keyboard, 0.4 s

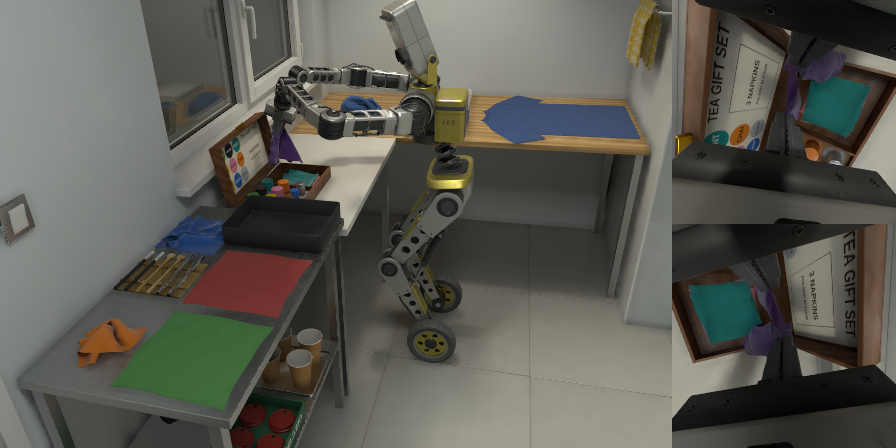R -254 732 2186, -39 91 -9, -91 -37 20, 2. L -271 731 2106, -32 92 24, 91 37 -19, 2. Base. Camera 959, -3 48 88, 100 5 0

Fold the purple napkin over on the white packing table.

R> d17 r15 w23 q6 l2 x2 L> d25 r15 w21 q6 l1 x2
